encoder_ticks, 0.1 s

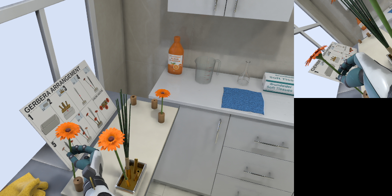R joints 65 1 55 -74 -65 150, 750 -389 197, 90 -42 -10, -42 -91 1, 1, tips 15 39 125, 24 55 125, 7 55 126, -10 41 57, -21 40 52. Torso joints 215. Base. Camera 476 103 759, 7 -82 -57, -100 -8 0
2787,2063,2679,1210,1307,3758,1,15,39,125,24,55,125,7,55,126,-10,41,57,-21,40,52,215,0,0,2048

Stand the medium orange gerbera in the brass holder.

2793,2063,2680,1213,1306,3751,0,16,51,120,23,50,123,6,48,123,-10,42,57,-21,41,52,215,0,0,2048
